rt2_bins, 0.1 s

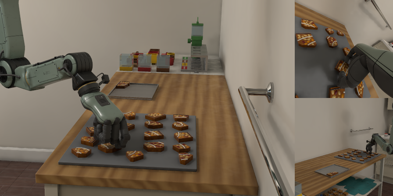R 419 -385 20, 0 0 -100, 59 -81 0, 24, tips 22 26 129, 22 85 131, 8 52 85, -13 48 76. Base. Camera 331 -1643 513, 15 95 -26, 99 -15 1

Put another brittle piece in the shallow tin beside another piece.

0 128 131 133 128 128 131 235 128 128 128 128 128 128 128 128 127 128 128 127 128 128 128
